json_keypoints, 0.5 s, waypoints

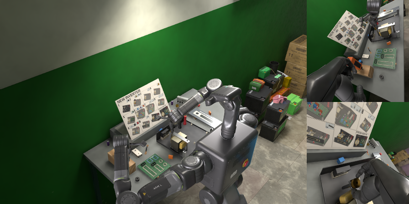R 483 -155 117, 0 0 -100, 68 -73 0, 18, tips 12 23 124, 16 68 125, 7 44 69, -10 40 61, -22 40 55. L 374 297 273, 0 0 -100, -70 71 0, 20, tips 17 -22 107, 17 -72 108, 6 -43 74, -10 -40 66, -21 -39 59. Base. Camera -497 940 1375, 59 -56 -57, -69 -72 -1
{"right": {"points": [483.2, -155.3, 236.7, 470.3, -141.2, 116.7, 496.1, -169.2, 116.7], "thumb": [12.1, 23.1, 123.7], "index": [16.3, 68.2, 124.9], "middle": [6.6, 44.1, 69.2], "ring": [-9.8, 40.1, 61.2], "little": [-21.6, 40.2, 54.9]}, "left": {"points": [374.2, 297.2, 393.0, 360.3, 311.7, 273.0, 388.6, 283.2, 273.0], "thumb": [16.7, -22.2, 106.7], "index": [16.7, -71.6, 107.7], "middle": [6.4, -43.3, 73.9], "ring": [-9.8, -40.3, 66.0], "little": [-21.2, -39.1, 59.5]}, "base": [0.0, 0.0, 0.000]}

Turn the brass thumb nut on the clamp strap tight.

{"right": {"points": [482.7, -155.8, 236.8, 468.1, -143.4, 116.8, 496.8, -168.5, 116.8], "thumb": [15.1, 24.1, 123.9], "index": [14.7, 70.1, 125.2], "middle": [6.6, 43.1, 73.8], "ring": [-9.8, 40.2, 66.1], "little": [-21.3, 38.9, 59.2]}, "left": {"points": [373.6, 297.0, 393.5, 359.6, 312.0, 273.5, 388.5, 282.9, 273.5], "thumb": [16.9, -21.9, 106.9], "index": [16.4, -71.6, 107.6], "middle": [6.4, -43.9, 73.7], "ring": [-9.9, -40.1, 65.4], "little": [-21.0, -39.0, 59.5]}, "base": [0.1, 0.0, 0.000]}
